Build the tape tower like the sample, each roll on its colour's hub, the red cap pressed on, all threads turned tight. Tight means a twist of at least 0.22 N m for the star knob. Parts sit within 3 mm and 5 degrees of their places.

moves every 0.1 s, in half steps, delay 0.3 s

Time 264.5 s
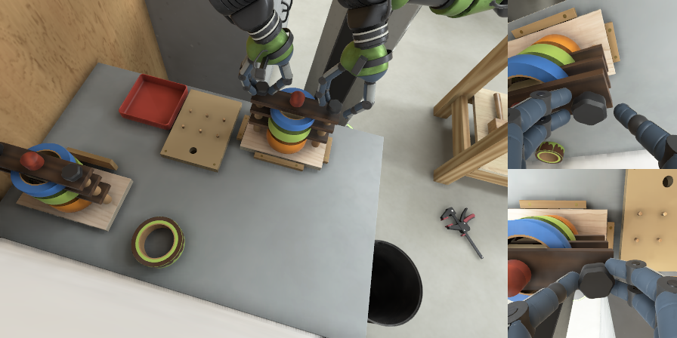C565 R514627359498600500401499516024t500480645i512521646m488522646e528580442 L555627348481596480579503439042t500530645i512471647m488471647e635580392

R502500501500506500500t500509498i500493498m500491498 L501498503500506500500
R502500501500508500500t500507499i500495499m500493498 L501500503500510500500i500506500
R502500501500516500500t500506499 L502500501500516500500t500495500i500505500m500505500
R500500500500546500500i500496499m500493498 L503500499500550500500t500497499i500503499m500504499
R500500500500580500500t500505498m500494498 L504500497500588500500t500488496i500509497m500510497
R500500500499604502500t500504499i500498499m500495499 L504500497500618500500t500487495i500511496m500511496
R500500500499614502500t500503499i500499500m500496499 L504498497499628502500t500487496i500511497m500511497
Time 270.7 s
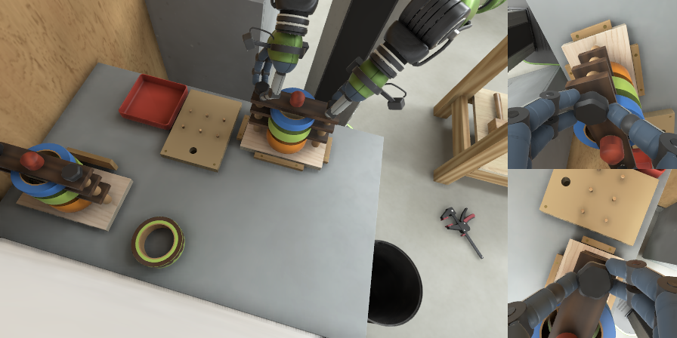C565 R513627359472596498481497598025t500479645i512521646m488522646e532580463 L554627347481596520437503422026t500522645i512479647m488479646e642577406

R501500507500398500500t500496500m500503500 L506500507500398500500t500503500i500497500m500497500
R498498508500384500500i500502500 L502498505497384501500t500503500i500497500
R497498505498376499500 L500498504497376501500
R498498504499370497500t500498500m500501500 L499496502497370501500
R497498501499366497500i500501500 L499498502497366501500t500499500i500498500m500499500
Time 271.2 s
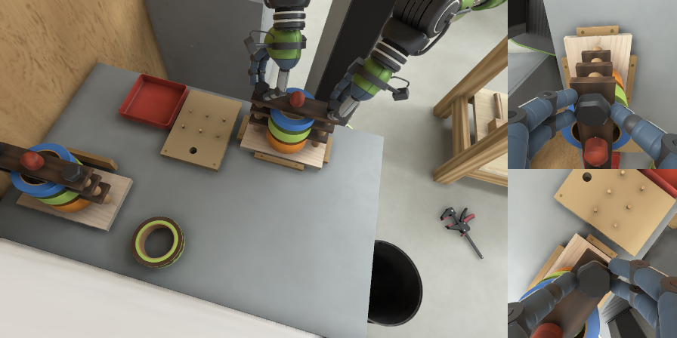C565 R514627359475596487442496582033t500475645i512525647m488525647e534580465 L555627348475596511475504403033t500526645i512476647m488475647e647576403

R497498501501364498500m500501500 L498498504497364501500t500499500
R497498501501382498500 L498498504498382499500t500500501m500499500
R499498502501424498500 L498498504500424500500t500501500
R499498502501464498500 L501498503501464498500
L503498504
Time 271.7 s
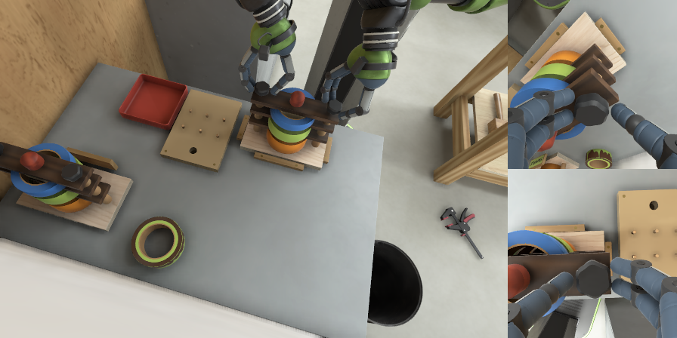C565 R513627359496596472400496502037t500472645i512526647m488526647e532581453 L555627348476596485563503422036t500527645i512474647m488474647e638579393

R503498504
hold
hold
hold
L497500501
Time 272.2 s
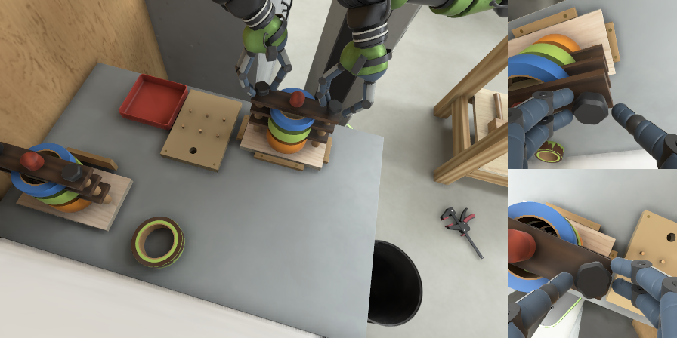C565 R513627360504596472402497478037t500472645i512526647m488527647e530581449 L555627348481596479580503439037t500528645i512473647m488473647e635580392

R499500502 L497500501
hold
R501500503
hold
hold
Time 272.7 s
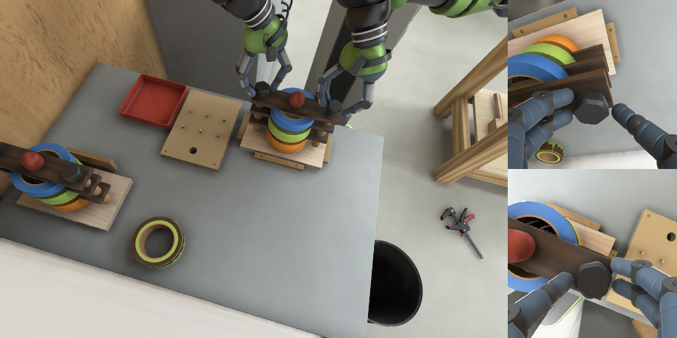C565 R513627359503596473402497478037t500472645i512526647m488527647e530581449 L554627348481596480579503439037t500528645i512473647m488473647e634580392

R502498501499504502500t500503500i500496500m500496500 L502498501500504500500t500497501i500504500m500504500
R504498502499506502500t500504500i500495500m500495500 L504498502500506500500t500496501i500506500m500505500
R504498502499510502500i500495500m500495500 L504498502500510500500t500496500m500505500
R504498502500518500500t500501500i500499500m500499500 L504500502500518500500t500496499i500503499m500503499
R504498500500550500500t500506499i500495499m500495499 L503500499500550500500t500489496i500508497m500508497
R505500498500588500500t500514496i500489497m500489497 L504500497502588501500t500488496i500509497m500510497
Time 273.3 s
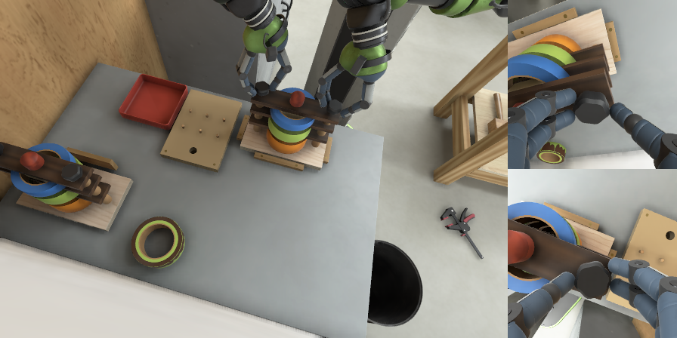C565 R513627359502596472402496481030t500476645i512522647m488523647e530581450 L554627348481596480578503437030t500525646i512477647m488477647e635580392

R505500498499618502500t500519493i500484495m500484495 L504498497502616501500t500487496i500510497m500510497
R505498498497630501500t500516494i500488496m500486495 L504498497499628502500t500487496i500511497m500511497
R505498498497630501500t500514495m500487496 L501498498499628502500
R504496497496626500500t500510497i500492497m500490497 L501498498499626502500
R504496497496622500500t500509498i500493498m500491498 L501498498499622502500t500488496i500509497m500510497
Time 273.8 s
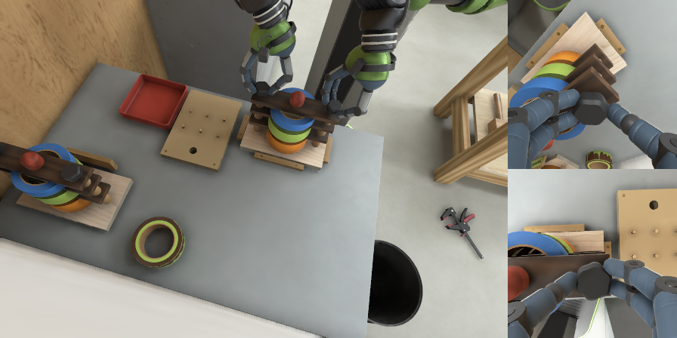C565 R513627359485596477408495540024t500479644i512519646m488521646e534581460 L554627348474596496530504405025t500522644i512480646m488479646e644578398

R504498497496620500500t500508498m500492498 L499498497498620504500m500509497
R504496495496598500500i500494499 L499498497497598505500t500489497i500508498m500508498
R504496497496562500500t500508498i500495499m500493498 L498496499498562504500i500507498
Rt500506498m500494498
R503498499t500505498i500495498 Lt500490497
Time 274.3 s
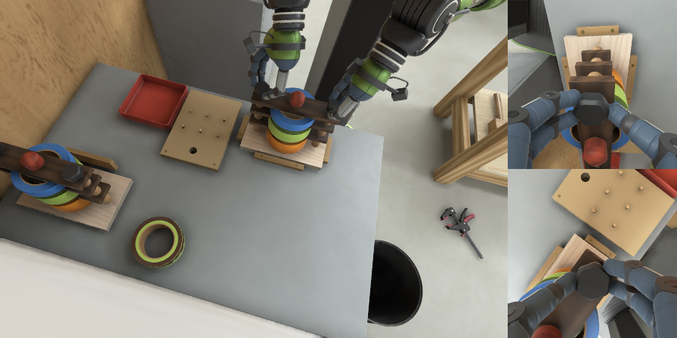C565 R513627359472596496471496596025t500478645i512520646m488521647e533580464 L554627348479596518447504415025t500522645i512480646m488480646e643577406

Rt500504499m500494499 L502498501t500492498i500507498m500508498
Ri500496499 Lt500493498m500507498
Ri500494498m500492498 Li500506498
R502498501t500505498 Lt500494498i500505498m500506498
Rt500505499
Rt500504499m500493498 L504498502m500505498
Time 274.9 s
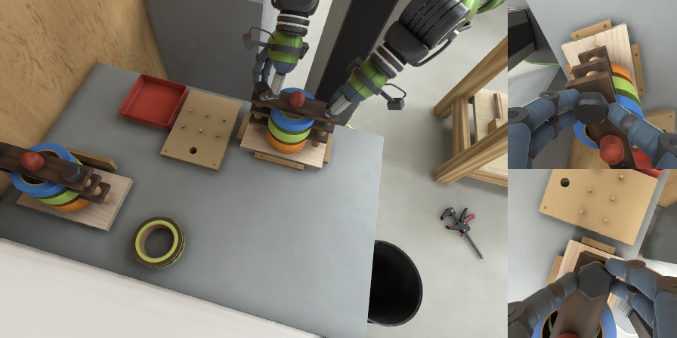C565 R513627359472596498483497598026t500478645i512521647m488522647e532580463 L554627348481596520437503422026t500522645i512479646m488479646e642577406

Lm500506498
Lt500492498i500506498m500507498
L504496502t500491497i500507498
Lt500490497m500508498
Ri500495499
hold
Rt500503499i500496499m500495499 Lt500493498i500505499m500505498
R502498501500496500500t500501500i500499500m500498500 L504498502500496500500t500498499i500502499m500502499
R502498501500486500500t500499500i500501500m500501500 L504498502500486500500t500501500i500499500m500499500
R503498504500456500500t500498500i500502500m500502500 L505498503500456500500t500502500i500498500m500498500
R502500505500424500500t500496500i500503500m500503500 L506498505500426500500t500503500i500496500m500497500
R501500507500398500500t500496500i500503500m500504500 L506498507500400500500t500503500i500496500m500497500
R499500506501384498500 L504498506498386499500
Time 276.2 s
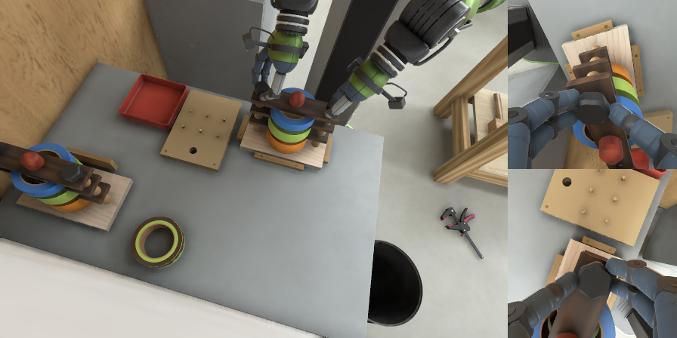C565 R513627358472596496475497597029t500477645i512523647m488524647e532580464 L554627348479596518444504418029t500524645i512479646m488478646e643577406

R500498504501376498500t500498500i500503500m500502500 L501498503497376501500m500498500
R498498504500368500500 L499498502497370501500
R497498501498364499500t500499500 L499498502497366501500i500499500m500498500
R495498502498362499500t500499500m500499499 L498498504498364499500
R495498502501382498500 L498496504498382499500i500499500
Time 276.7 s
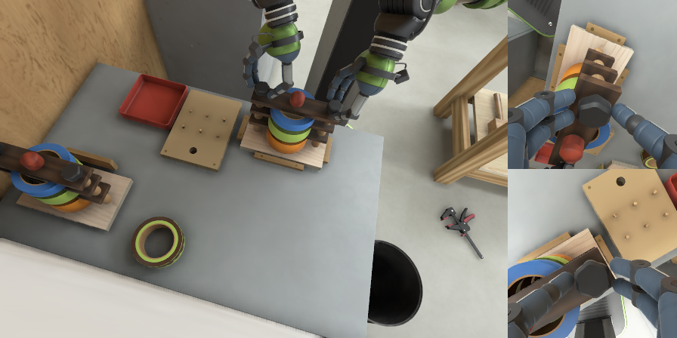C565 R514627359483596478413496549036t500473645i512526647m488528647e535580462 L555627348473596498519504402035t500527645i512475646m488475647e647577399

R496498503501424498500 L498498504498422499500i500499500
R501498503503464499500
hold
L503498504t500501500
hold
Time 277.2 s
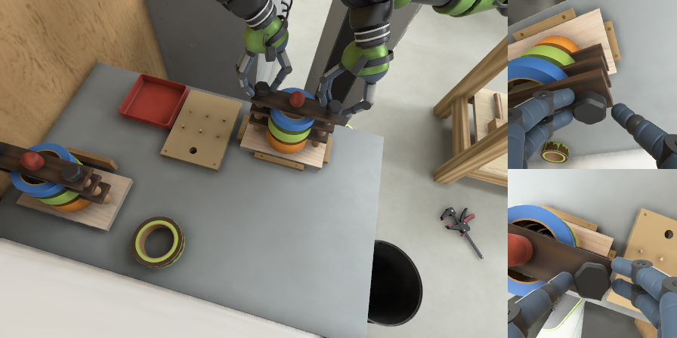C565 R513627359503596472402497479037t500472645i512527647m488526646e530581450 L555627348481596479579503439037t500527645i512474646m488473647e635580392

hold
hold
hold
L497500501
R501498503 L499500502502500501500
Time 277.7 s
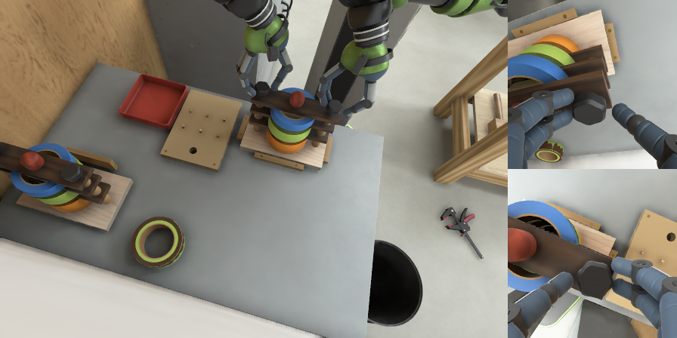C565 R513627359503596473403497478037t500472645i512527647m488526646e530581449 L555627348481596479580503440038t500528645i512474646m488473647e635580392

hold
hold
hold
R502498501500504500500t500505500i500494499m500496500 L502500501500504500500t500496500i500505500m500505500
R502498501498508499500 L502500501498508499500
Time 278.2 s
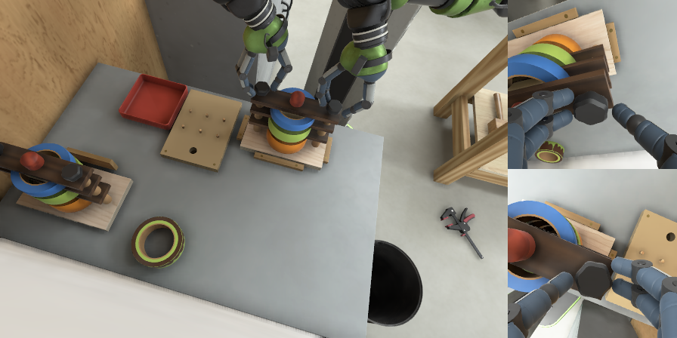C565 R513627360503596473403496478037t500472645i512527647m488526646e530581449 L555627348481596480580503440038t500528645i512474646m488473647e634580392

R502498501498510499500m500496500 L504500502498510499500t500496500m500505500
R502498501498518499500 L503498504500518500500i500500501m500501500
R504500502500550500500t500510497i500492498m500492498 L502498501500550500500t500495499i500504499m500505499
R504500500500590500500t500517493i500487496m500487496 L503500499500588500500t500487496i500510497m500511497
R507500499500618500500t500519493i500487496m500486496 L504500497500618500500m500510497
R505498498500630500500t500517494 L504498497500628500500t500487496i500510497m500510497
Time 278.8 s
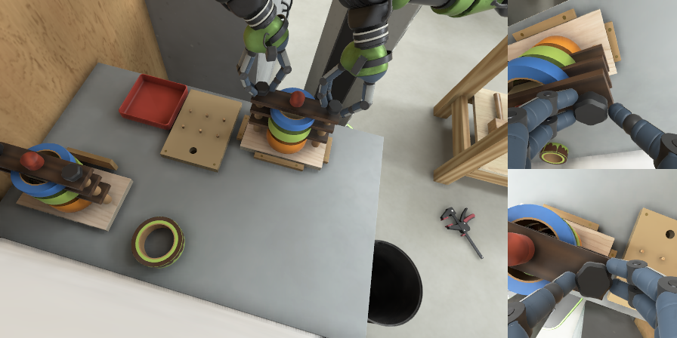C565 R513627359501596472401497486029t500476645i512522646m488523646e531581452 L555627348480596481575503434030t500524645i512477647m488477647e637580393

R505496498498630499500t500515495i500489497m500488497 L502498496499628502500t500487496m500511497
R504496497497628501500t500513496i500490497m500489497 L499498497499626502500i500510497
R504496497496622500500t500512496i500491497m500490497 L498498499499622502500t500488496i500508498m500510497
R502498496496620500500t500511496 L498498499499618502500
R502496496496598500500t500511497i500492498m500491498 L498498499498596504500t500489497i500506498m500508497
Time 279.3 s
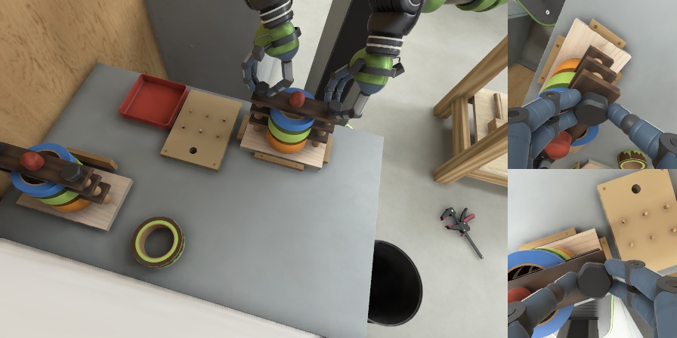C565 R514627359480596482423496564024t500479644i512520646m488522646e534580464 L554627348473596504502504400025t500522645i512481646m488480646e647577402

R502496496496562500500t500510497 L498498499498562504500t500490497
Lm500507498
Rt500509497m500491497 Lt500491497i500506498
Rt500508498i500493498
Rm500492498 Lt500490497
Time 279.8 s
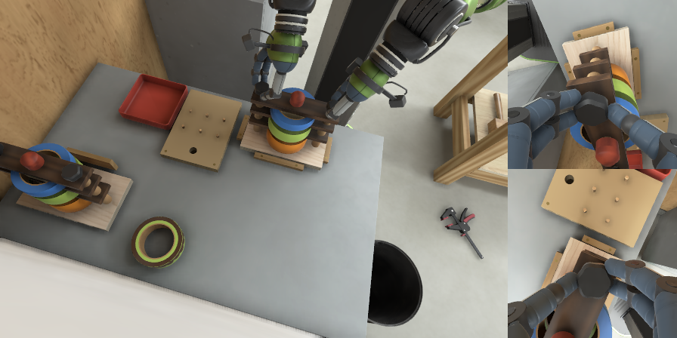C565 R513627359473596498481497598025t500479645i512520646m488522647e532580463 L554627347481596519439503421025t500522645i512480646m488480646e642577406

Rt500507498
hold
Rt500506498i500494498m500493498 L503498504
hold
L505496504
Rt500505498
hold
Rt500506498m500492498 L503498504
Rt500507498i500493498m500491498
Rt500508498i500492498
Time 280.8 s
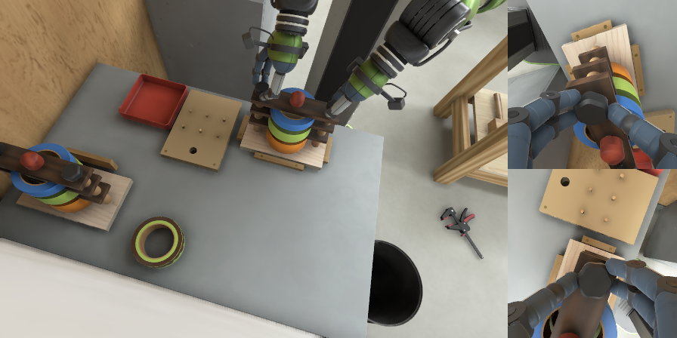C565 R513627358472596498483497598025t500479645i512521646m488523646e532580463 L554627348481596520437503422025t500523645i512480646m488480646e642577406

Rm500491497
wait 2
R502498501500496500500t500506498i500493498m500492498 L503498504500496500500t500492498i500505499m500506498
R504498502500486500500t500503499i500497499m500497499 L503498504500488500500t500497499i500502499m500503499
R503498504500456500500t500499500i500501500m500501500 L505498504500458500500t500501500i500499500m500499500
R502498505500424500500t500498500i500502500m500502500 L506498507501426498500t500502500i500498500m500498500
R501498507500398500500t500497500i500503500m500503500 L506498507500398500500t500503500i500496500m500497500
R501500507500384500500t500496500i500503500m500504500 L506498507498384499500t500503500i500496500m500496500
R499498506498376499500i500503500m500502500 L503498504497376501500
R498498504498368499500 L501496503497370501500
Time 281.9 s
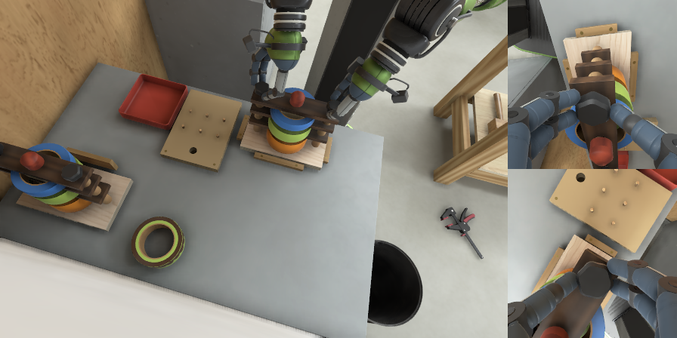C565 R514627359475596489450496587030t500477645i512523647m488525646e534580465 L555627348476596513467504406031t500526645i512479646m488478646e646576405

R496498503498364499500t500498500 L499496502497366501500
R496498500498362499500i500501500 L496498503497364501500t500499500i500498500m500498500
R497498501500382500500 L496498503498382499500
R497498501501424498500 L498498504498424499500t500500501i500498500
R501498503503464499500 L500498504501464498500t500501500
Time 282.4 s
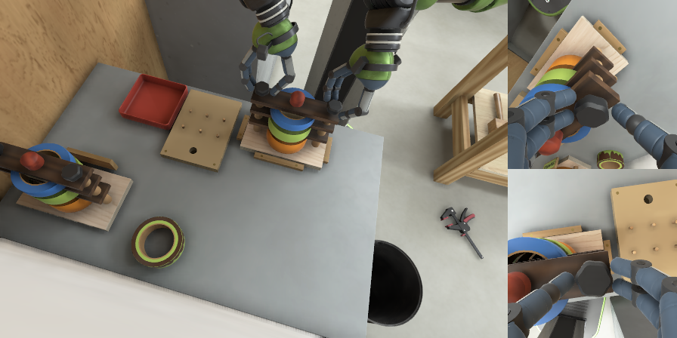C565 R514627359493596472401496512036t500473645i512526647m488527647e533581456 L555627348475596488555504417035t500528645i512476646m488475647e642579395

hold
R503498504
hold
Rt500502500i500496500m500497500 Lt500497500i500503500m500503500
R499500502500504500500t500504500i500495500m500495500 L498500499500504500500t500496500i500504500m500505500
